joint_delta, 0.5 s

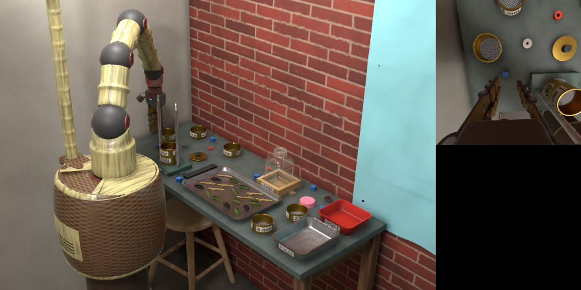R joints -39 35 28 77 -1 40 42, 533 407 869, 0 -1 -100, -4 -100 1, 40. Torso joints 259. Base. Camera -989 -1632 2046, 61 65 -45, 73 -68 0

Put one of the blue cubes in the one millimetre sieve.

R498546501465509482554500 B500500500
